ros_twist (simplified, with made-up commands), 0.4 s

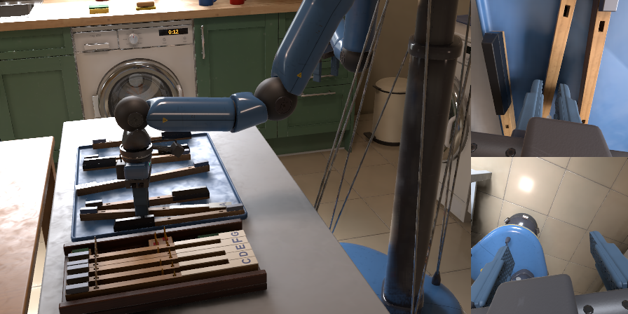R 221 -519 55, 0 0 -100, -48 -88 0, 94. L 477 496 29, 0 0 -100, 36 -93 0, 19. Base. Camera -57 1472 658, 27 -86 -42, -96 -29 -2

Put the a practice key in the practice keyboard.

right_twist: {linear: {x: 0.000, y: 0.000, z: 0.000}, angular: {x: 0.00, y: 0.00, z: 0.00}}
right_gripper: {position: 0.094}
left_twist: {linear: {x: 0.000, y: 0.000, z: -0.001}, angular: {x: 0.00, y: 0.00, z: 0.00}}
left_gripper: {position: 0.000}
cmd_vel: {linear: {x: 0.000, y: 0.000}, angular: {z: 0.000}}
